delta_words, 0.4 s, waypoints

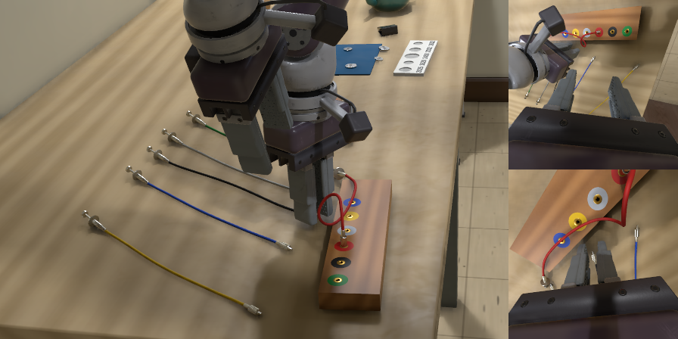R 21 471 845, -1 100 0, -73 0 -69, 16. L -22 325 728, 15 93 33, -39 36 -84, 50. Camera 489, -5 44 90, 99 10 0

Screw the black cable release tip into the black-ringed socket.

R down 3 tipaway 0 L left 1 near 1
